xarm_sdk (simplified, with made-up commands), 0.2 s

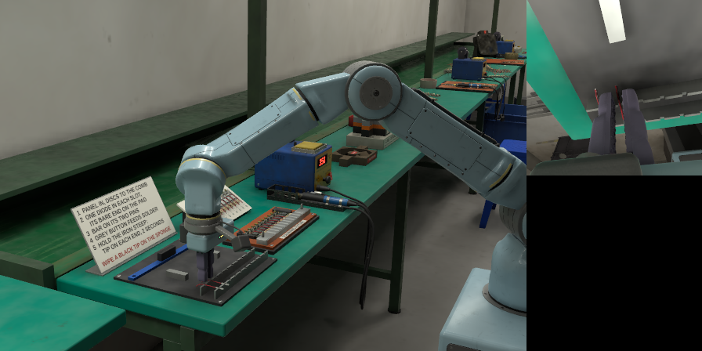R 593 330 30, 0 0 -100, 0 -100 0, 8. Base. Camera -7 1282 546, 43 -86 -28, -89 -45 1
arm.set_servo_cartesian([593.5, 329.8, 29.7, 179.8, -0.1, -0.1])
arm.set_gripper_position(94)
base.move(0.0, 0.0, 0.0)

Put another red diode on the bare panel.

arm.set_servo_cartesian([594.4, 328.2, 26.8, 179.8, -0.1, -0.2])
arm.set_gripper_position(106)
base.move(0.0, -0.2, 0.0)
